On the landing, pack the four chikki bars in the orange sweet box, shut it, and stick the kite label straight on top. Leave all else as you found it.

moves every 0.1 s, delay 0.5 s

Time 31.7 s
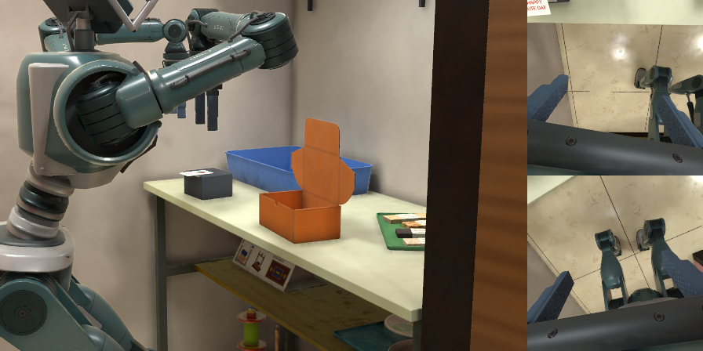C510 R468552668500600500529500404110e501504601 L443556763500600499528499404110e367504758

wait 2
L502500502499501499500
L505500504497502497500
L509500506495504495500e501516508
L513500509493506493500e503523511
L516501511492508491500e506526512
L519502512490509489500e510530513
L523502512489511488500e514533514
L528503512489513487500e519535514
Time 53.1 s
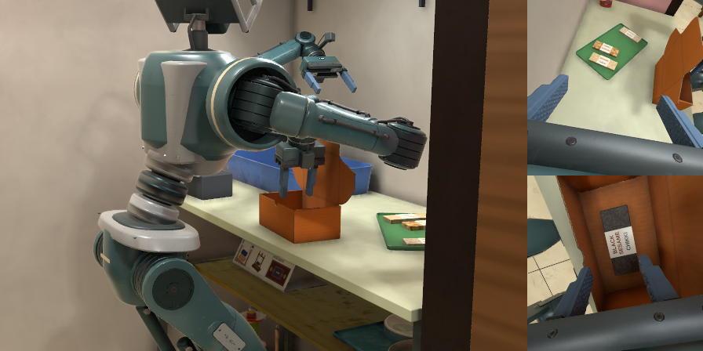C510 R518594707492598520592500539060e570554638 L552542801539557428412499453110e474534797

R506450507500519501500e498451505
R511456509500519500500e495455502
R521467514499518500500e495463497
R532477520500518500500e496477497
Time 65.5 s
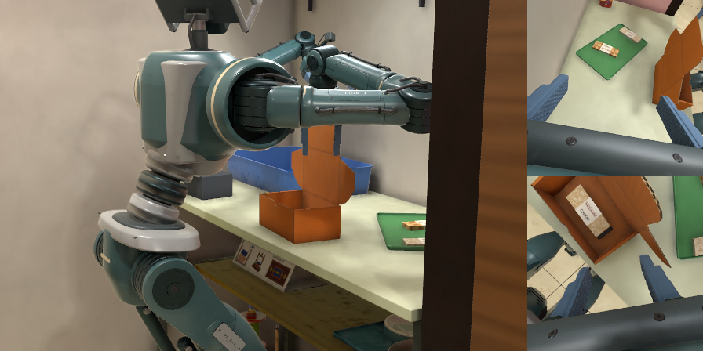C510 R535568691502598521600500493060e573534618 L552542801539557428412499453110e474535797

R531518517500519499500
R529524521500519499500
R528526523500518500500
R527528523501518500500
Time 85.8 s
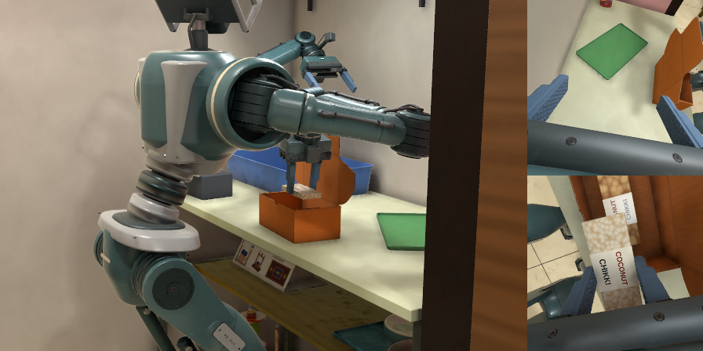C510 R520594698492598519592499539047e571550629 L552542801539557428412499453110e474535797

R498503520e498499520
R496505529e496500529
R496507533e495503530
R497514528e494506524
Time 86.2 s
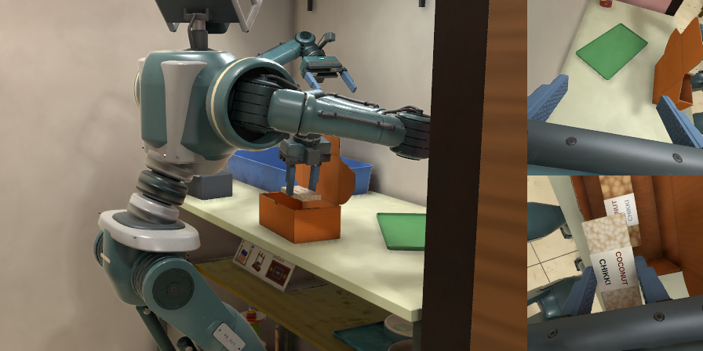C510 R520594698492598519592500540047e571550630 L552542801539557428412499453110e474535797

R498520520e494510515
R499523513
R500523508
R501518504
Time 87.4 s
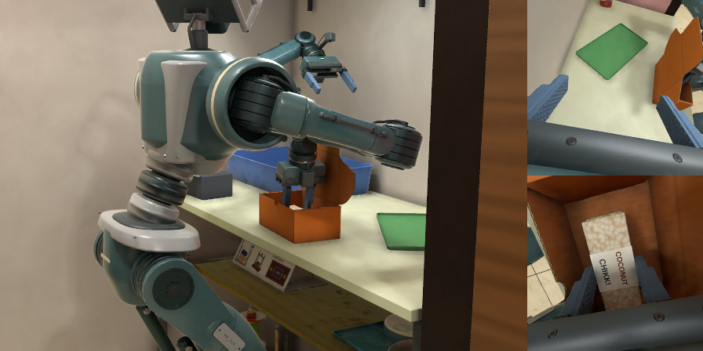C510 R519612717492598519592500540050e567558645 L552542801539557428412499453110e474535797

R499489498 L501510498500500500460
R499477494 L502521496500500500460
R499466488 L502533494500500500460e489518504
R499460482500500500492 L503542492500500500460
R500462471 L504548490500500500460
R502467462500500501492 L504549490500500500460
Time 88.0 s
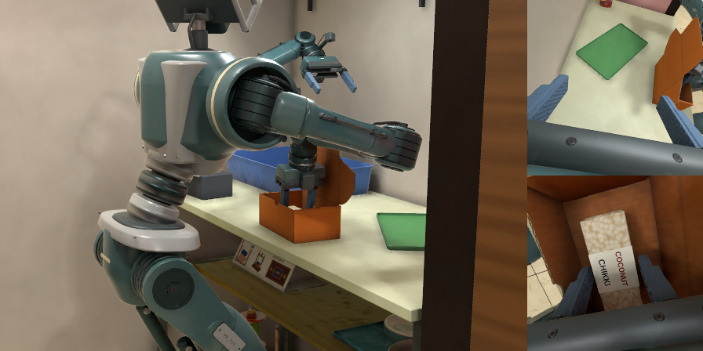C510 R519612716492598519592500540057e567558645 L552543801539557428412500453110e474536797

R506465464500500501492 L504543491500500500460
R510460472501499501492 L503536493500500499463
R518458479502498501492 L502525495
R527460483502499501491 L501515497
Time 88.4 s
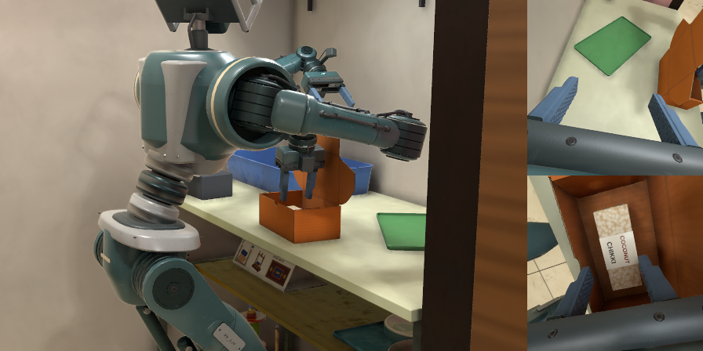C510 R518596710492598520592499540049e570550640 L553559798538557428412499453079e469546798

R535466488502499502500 L501506498
R542472494502498502500
R547480502502499501500
R549487509502499501500
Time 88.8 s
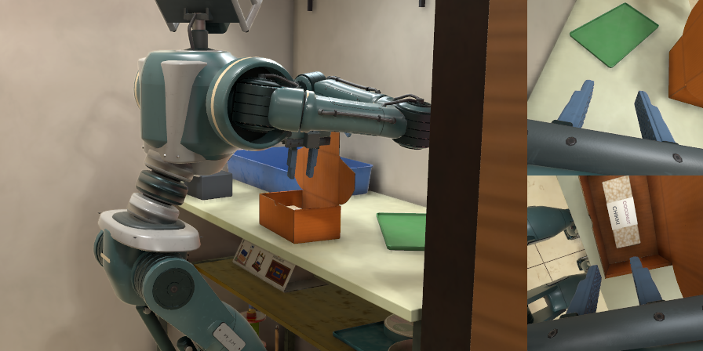C510 R521582697491597521592500540037e572544629 L554575795539557428412500453047e468553798

R550493513502499501500e499498498
R550496516502499500500
R550499517503499500500
R550500517503499501500
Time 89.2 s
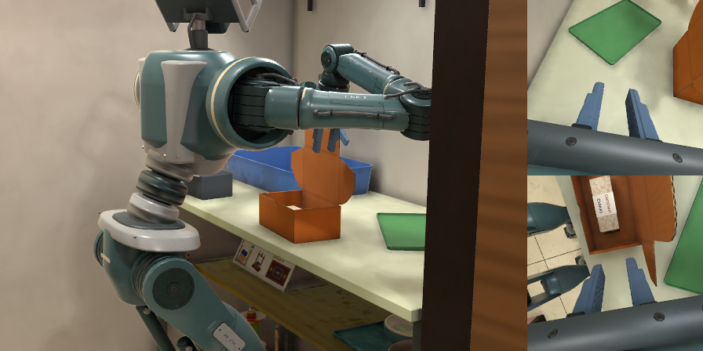C510 R535567691488596524591501542028e572538614 L554579794539557428412500453028e468555797

R550498517502499501500
R550498517502499500500
R549498518503499500500
R548498517
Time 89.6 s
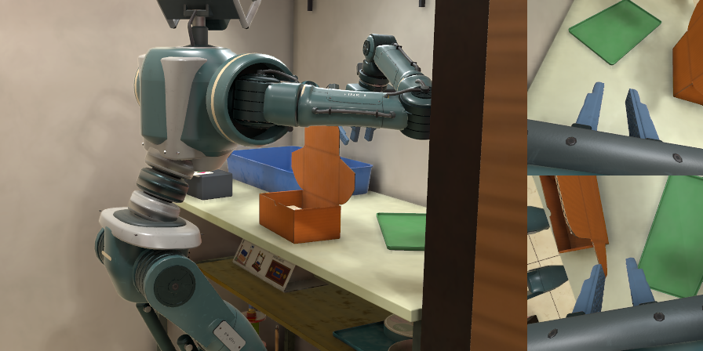C510 R560562697486595527590501544028e572538613 L554579794539557428412500453028e468554797

R540499514502500500500
R530499511
R519499508501500499500
R510500505
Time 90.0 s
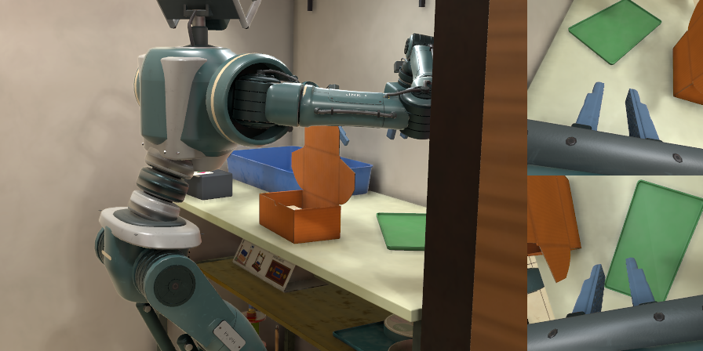C510 R582562704483594530589501546028e573537622 L554579794539557428412500453028e468554797

hold
hold
R500500500500500500500
hold
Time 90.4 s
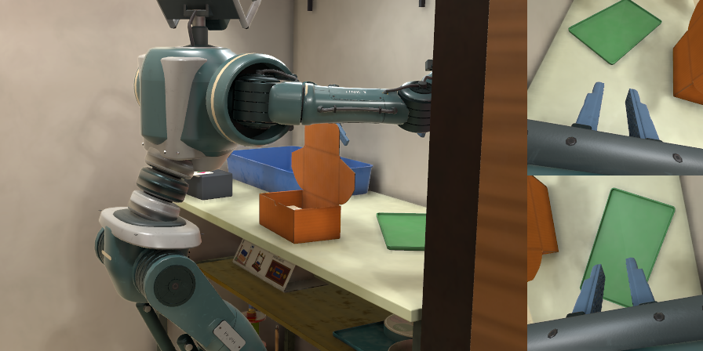C510 R598561709482593533588501547028e573535630 L554579794539557428412500453028e468554797

hold
B499500500
B492502498
B481505495
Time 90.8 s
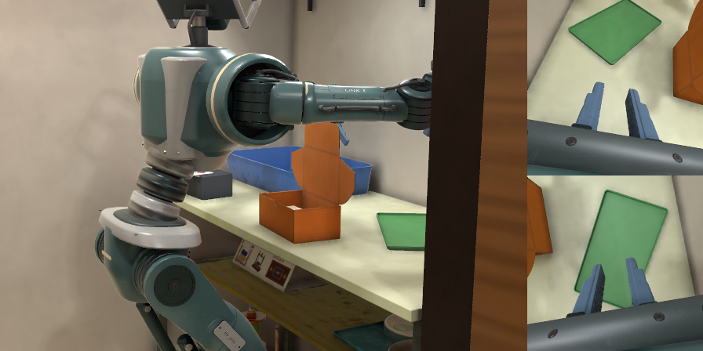C510 R599561710482593533588500547028e573535631 L554579794539557428412500453028e468554797

L498499500 B468508492
B456511490
B447513488
B443515486
B442515486
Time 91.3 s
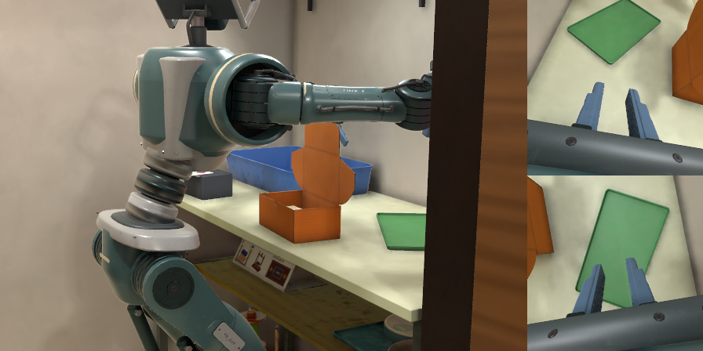C510 R598562709482593533589501546028e572535631 L553579793538557427412500453028e467554797

B444515487
B450513488
B459511490
B470508492
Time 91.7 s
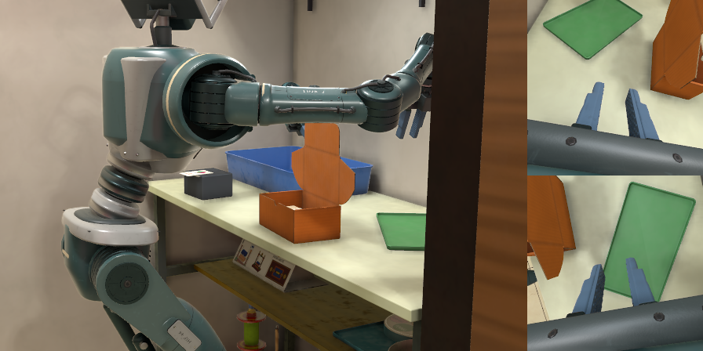C510 R575561698484593534590500543028e545535620 L534579784536557426410500457028e447554791

B483505495
hold
hold
hold
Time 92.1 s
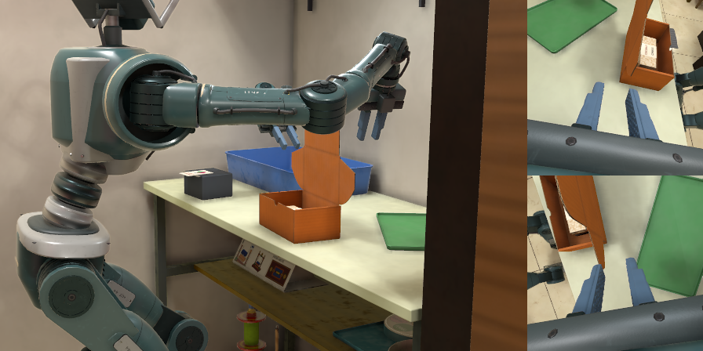C510 R553561688485593534592500540028e521535612 L515579775533557425408500460028e429554786

hold
hold
hold
R500511501 L505502489
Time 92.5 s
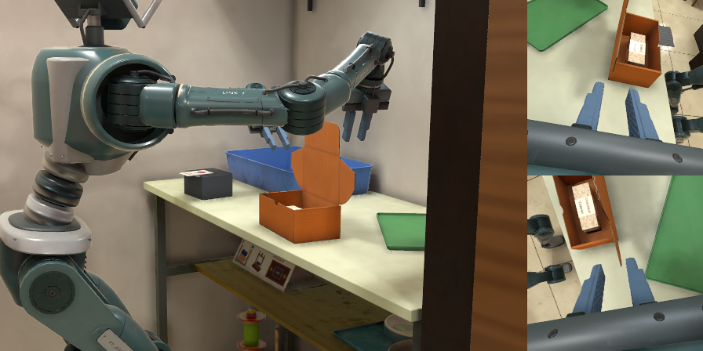C510 R549561687485593534592500539028e516535610 L512579774532557425408500461028e426554785

R499523502 L510504478
R499533503 L513507472500501500500
R498536505 L514510470
R496534507 L512515471
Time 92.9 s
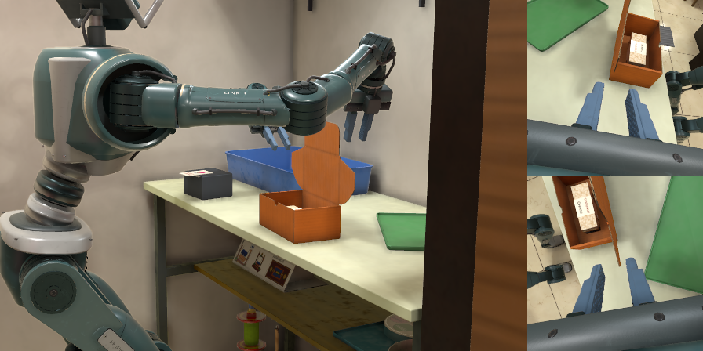C510 R550561687485593534592500539028e516535610 L512579774532557425408500461028e426554785

R496529508500500500494 L510516476500500500494
R496523508 L508514481
R498517507 L506511486
R499509504500500500494 L504506492500500500494
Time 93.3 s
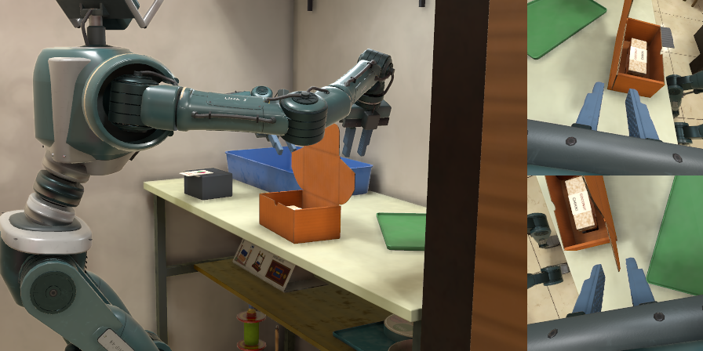C510 R549574688485593534592501539028e516542610 L517582763532557424408500461028e428557783

hold
hold
R500499500500500500494 L499500501500500500494
hold
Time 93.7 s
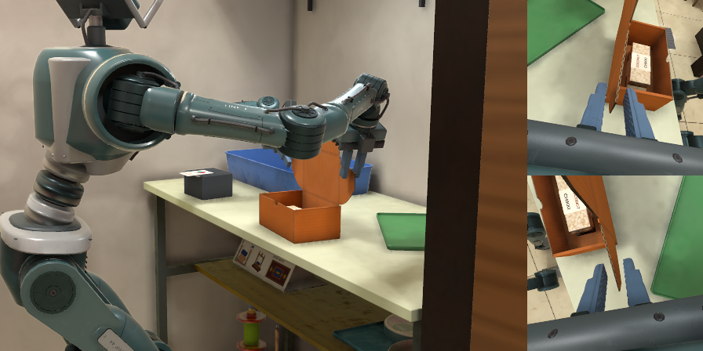C510 R547585691485593534592501539022e515547611 L521588754531557424408500462022e430561780

R500500500500500500497 L500500500500500500497
hold
R500500500500500500497 L500500500500500500497
hold
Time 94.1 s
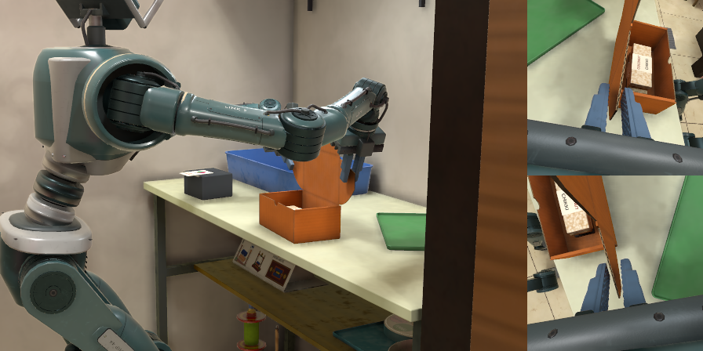C510 R547585692485593534592501539012e515547611 L521589753531557424408500462012e430561780

hold
hold
hold
R500500500500500500504 L500500500500500500504
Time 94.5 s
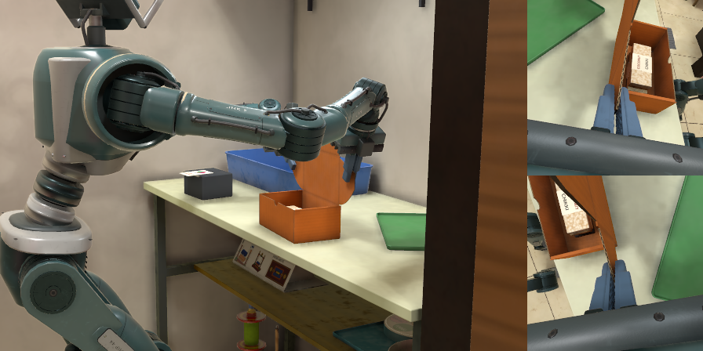C510 R547585692485593534592501539001e515547611 L521589753531557424408500462002e430561780

R501500500
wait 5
R498500499501508500500 L498500499500493500500e485500508
R496500498501515500500e500499484 L496500498500485500500
R494500498500518500500e499500484 L494500497500482500500
R494500498500518500500 L494500497500482500500
R494500499500517500500 L495500496501483500500
R494500499500517500500 L495500496501483500500
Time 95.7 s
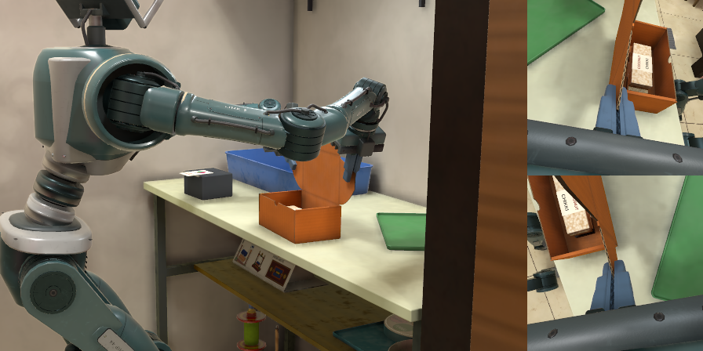C510 R547585692485593534593501538001e515548610 L521589753532557425408500460001e428561781

R494500500500518500500 L495501496500483500500
R494500500500518500500 L496501496500482500500
R494500500500517501500 L496501495500482501500
R494500501500517501500 L496501495500483501500
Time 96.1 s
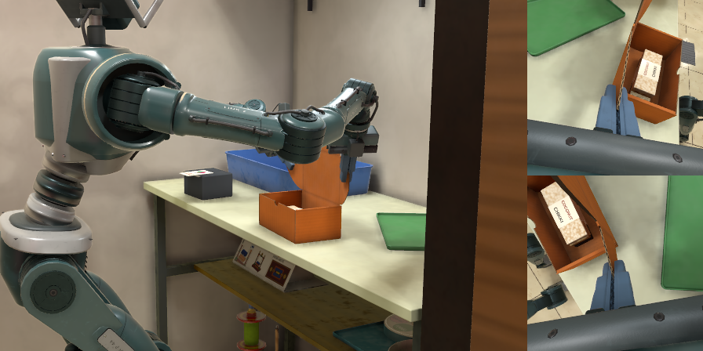C510 R545585691495593537599500512001e514548604 L519589752551557436422500437001e414562786

R494500502500518501500 L497501495500483501500
R494500502500518501500 L497501495500483501500
R494500502500517500500 L498501494500483501500
R495500502500517500500 L499501494500483500500
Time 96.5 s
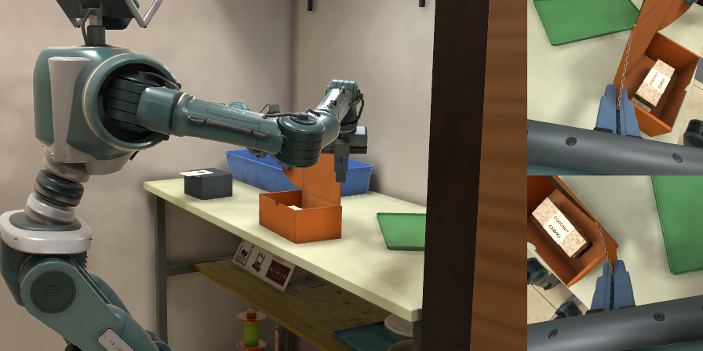C510 R542585691506593537599500486001e514549601 L517589750567557452442500419001e405560789

R495500503500518501500e501498505 L499501494500482500500
R495500504500518501500e502496508 L500500494500482501500
R495500504500517501500 L500500495500483501500
R495500504500517501500 L500500495500483500500
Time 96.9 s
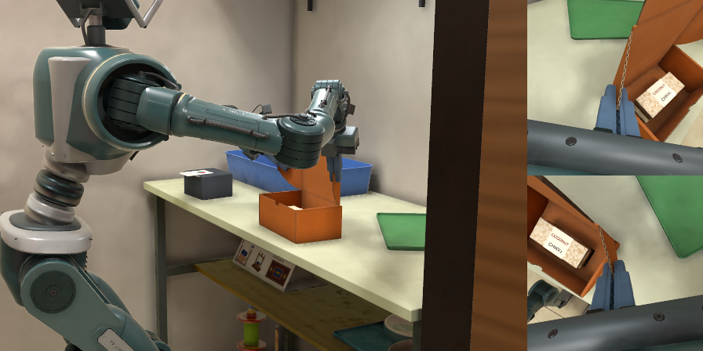C510 R539585692515593534592500460001e514549602 L515588747576557471464500407001e403560789

R495500504500517501500 L501500495500483500500e518515488
R496500504500517501500 L502500494500483500500e521514486
R496500505500517501500 L502500494500483500500
R496500505500517500500 L501500494500483500500
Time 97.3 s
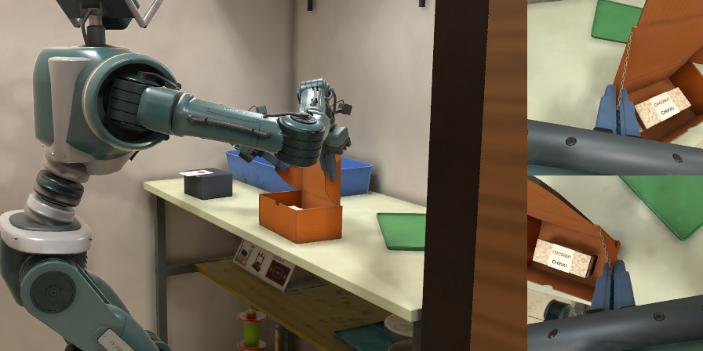C510 R537585693524593529578500437001e514549605 L515588744581558492491500400001e406568786

R496500505500517500500 L501500495500483500500
R497501505501516500500 L501500495500484498500
R495503501503510494500 L499503496503491493500
R492506497506503488500 L495505497506498487500
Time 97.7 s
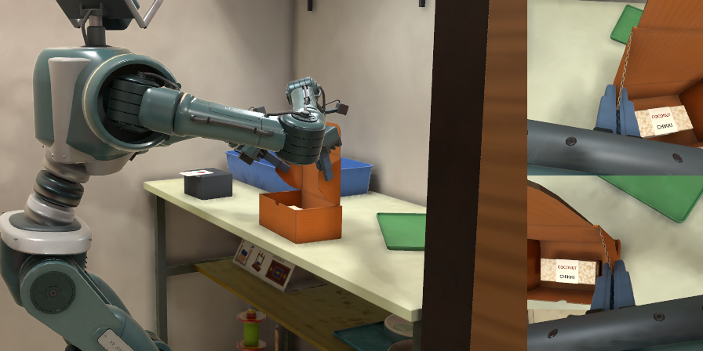C510 R535585695530593523562500421001e515549609 L515589742581558512514500401001e413573781

R491508496507499485500 L492507498507501484500
R492508496507499485500 L493507498507501484500e479509501
R493509496506500485500 L494508498507500484500e482508500
R493509496506500485500 L494508498507500485500
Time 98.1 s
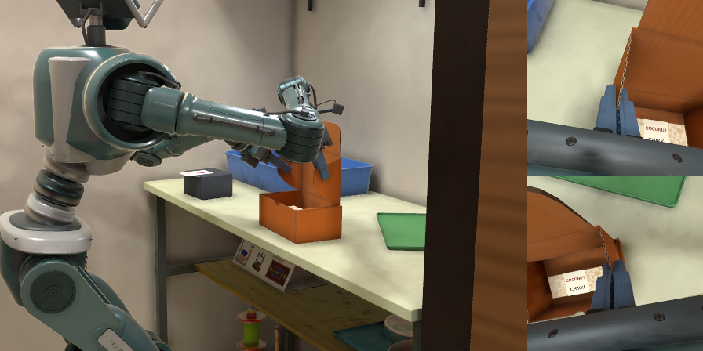C510 R534585697537592515538500407001e514550615 L515589740576556534541500409001e422581771

R493510496506499485500 L495508498507501485500
R494510497506499486500 L495508499507501485500
R496506498504500492500e498505497 L497505499504500491500
R499502499501500498500
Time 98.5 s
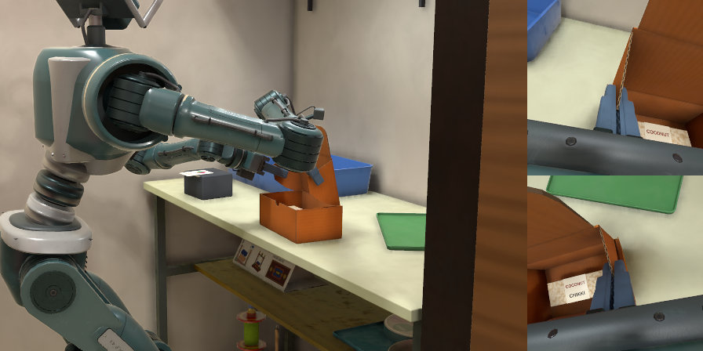C510 R531588696555581523538500407001e513553610 L513591738585536538540499409001e415584772

L500500500500500500500
hold
R500500500500501500513
hold
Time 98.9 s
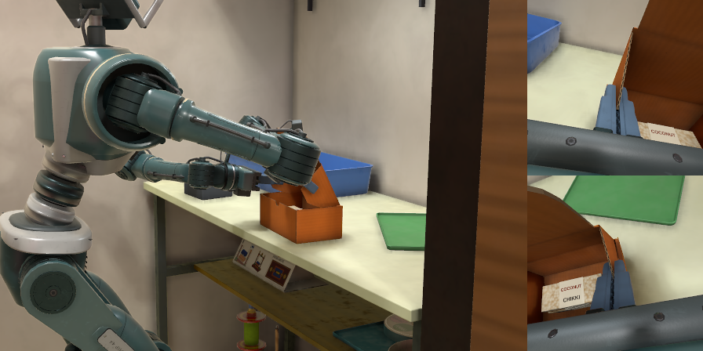C510 R528592694571563530539500408001e511559606 L511595738591511539539500408001e408588770

hold
hold
R499499500
R491493497
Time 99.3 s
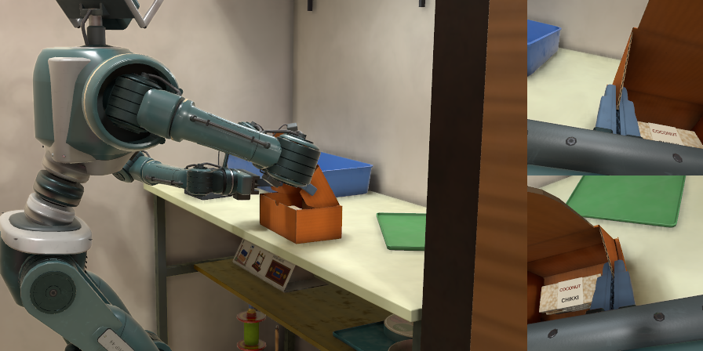C510 R527593694573561531539500408001e512559606 L510596738592509539539500408001e408588770

R484486491
R484482481
R488481473499499501528
R500485473497495502500
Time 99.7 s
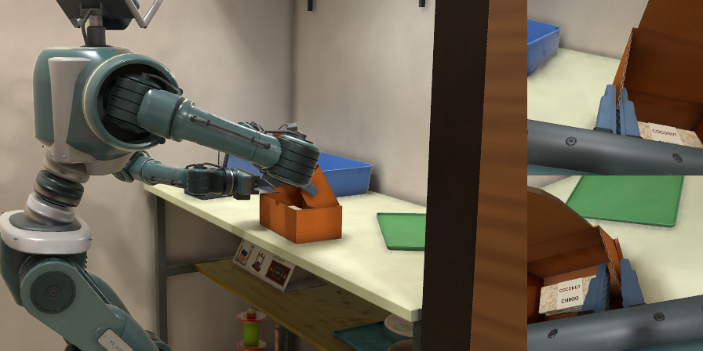C510 R527593694573561531538500408014e512559606 L510596737592509539539500408001e408588770

R512488477494491502500e499478463
R515488485492488503500
R514486492491486504500
R513485496491485505500
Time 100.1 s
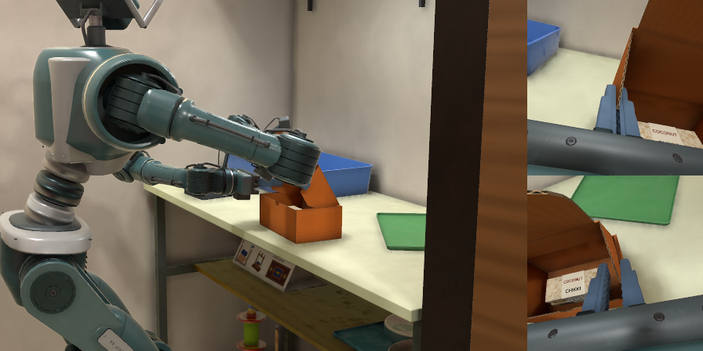C510 R521586688573561531539501408014e512557601 L510596737592509539539500408001e408588770

R513485498491484505500
R512485500490484505500
R512485503490484504500
R510487506490484504500
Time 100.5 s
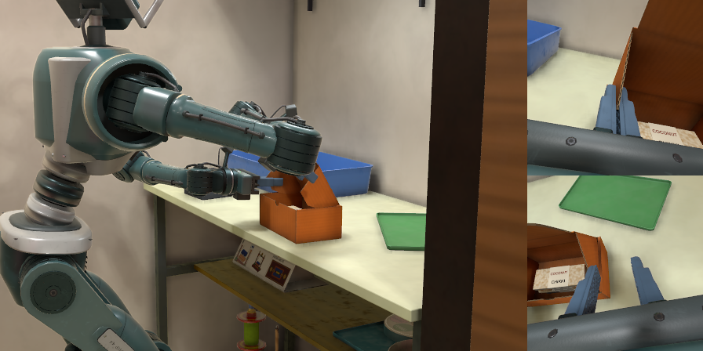C510 R525581680567566534550495413042e511550590 L510596737592509539539500408001e408588770

R509488507490484504500
R509488509490485505500
R508488511490485505500
R507488513491484504500
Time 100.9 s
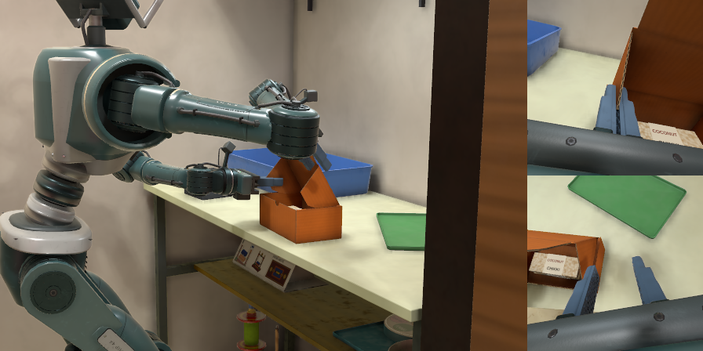C510 R531574679551577538571488431042e511540584 L510596737592509539539500408001e408588770

R507488514491484504500
R505490515490484504500
R503492516490484504500
R501493516490485504500
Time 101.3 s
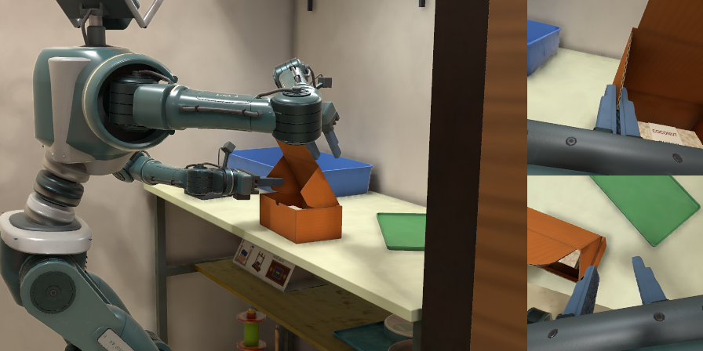C510 R535569683535586536586485452042e513534590 L510596737592509539539500408001e408588770

R499494516491485504500
R497496517491484504500
R495498517490484504500
R493499518490485504500
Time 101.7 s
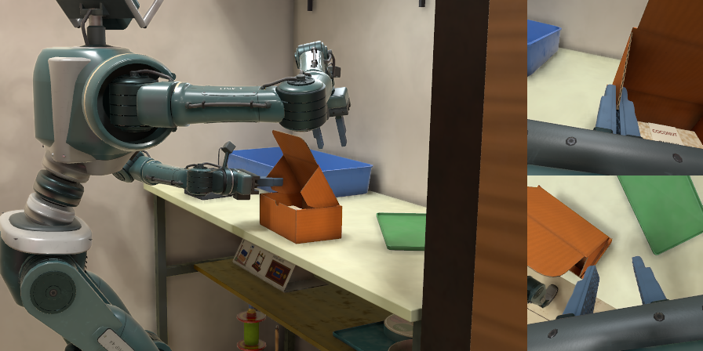C510 R538564689521593531596486477042e515530602 L510596737592509539539500408001e408588770

R492501519490485504500
R492501518491484504500
R492502516491485504500
R492503516492487504500
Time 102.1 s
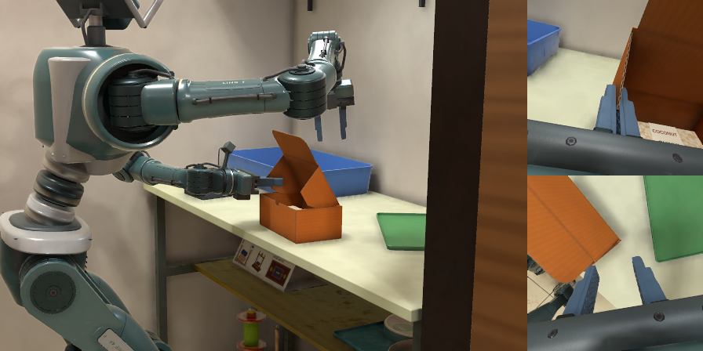C510 R537561696508598520600491502042e516526617 L510596737592509539539500408001e408588770

R492503517493489503500
R493506517496493501500
R494508515e493499516
R496506509500500500500
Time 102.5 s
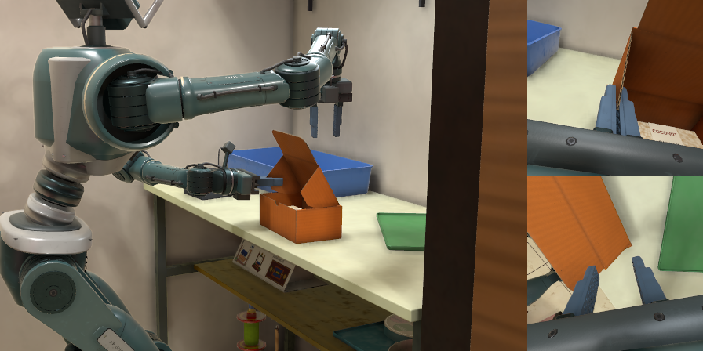C510 R534562704498600506596500526042e513524633 L510596737592509539539500408001e408588770

hold
hold
hold
R493504497
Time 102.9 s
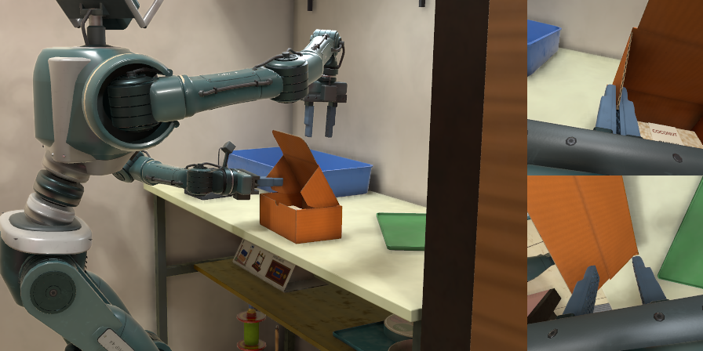C510 R530564711494600497592507539042e508523644 L510596737592509539539500408001e408588770

R486508493
R484510492
R485512493
R487516495
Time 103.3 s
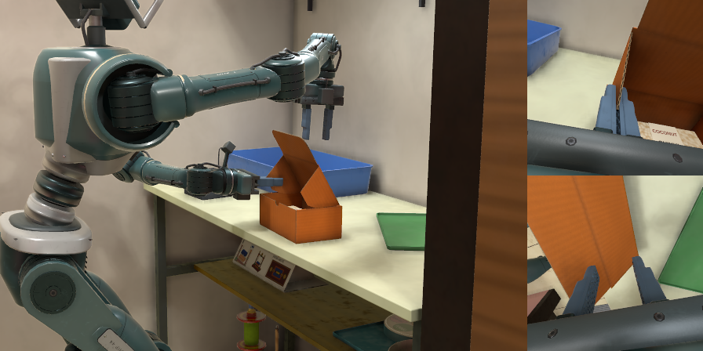C510 R530565713494600497592507539042e508523645 L510596737592509539539500408001e408588770

R491520497
R496523499
R501524501
R505523502
